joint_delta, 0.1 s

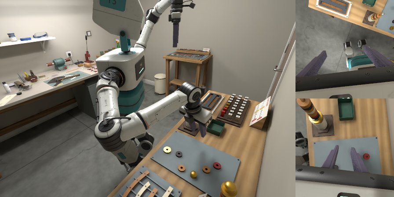R joints 69 66 -59 110 -91 81 -9, 479 -262 115, 24 29 -93, 77 -64 0, 42. L joints 160 29 -116 86 147 -108 52, 337 160 439, 0 0 -100, 0 -100 0, 128. Torso joints 334. Base. Camera 389 -832 604, -22 85 -49, 97 22 -5

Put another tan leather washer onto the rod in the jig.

R470530500444501470441500 L500499500500500500500500 B500500500
